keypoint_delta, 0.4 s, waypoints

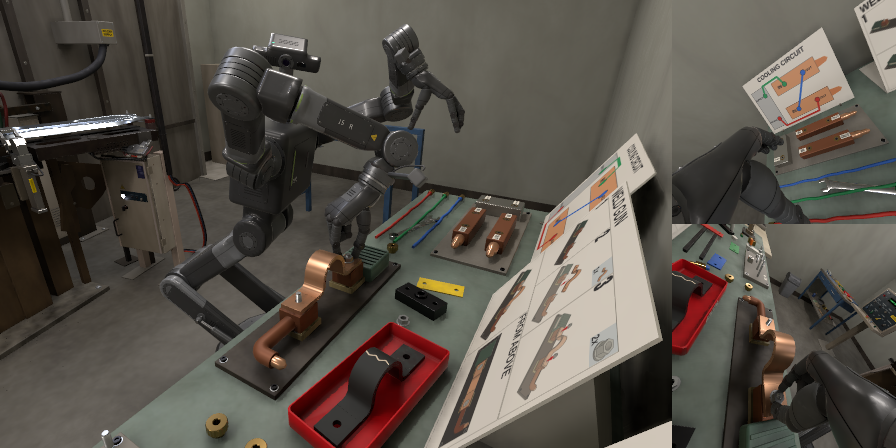R 26 358 670, -1 100 0, -90 -1 -43, 8, tips 15 31 125, 16 63 126, 7 45 62, -10 42 56, -22 42 51. L 257 170 1020, 0 100 0, -96 0 28, 96, tips 15 12 123, 21 -106 124, 4 -106 125, -13 -107 122, -28 -104 102. Base. Camera 437, 0 40 92, 100 -1 0

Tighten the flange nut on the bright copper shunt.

R500500498496499515505499487t500496500i499504500m500499509r500499504l501497504 L501501500 B500500500
